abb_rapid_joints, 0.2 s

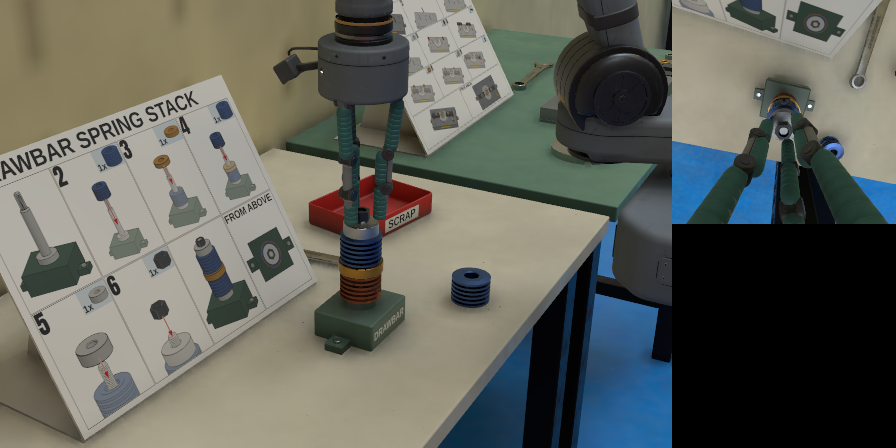R joints -22 -8 8 124 -14 56 140, 441 199 163, 0 1 -100, 82 -57 -1, 27. Torso joints 751. Camera -71 1151 631, 45 -79 -41, -87 -50 0
MoveAbsJ [-22.3,-7.8,8.3,123.8,-14.1,55.7,139.6], vmax, fine, tool0;
g_MoveTo 27.1;
Set_torso [751.4];

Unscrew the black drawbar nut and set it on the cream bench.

MoveAbsJ [-23.7,-6.1,8.1,124.0,-14.8,55.6,146.3], vmax, fine, tool0;
g_MoveTo 0.0;
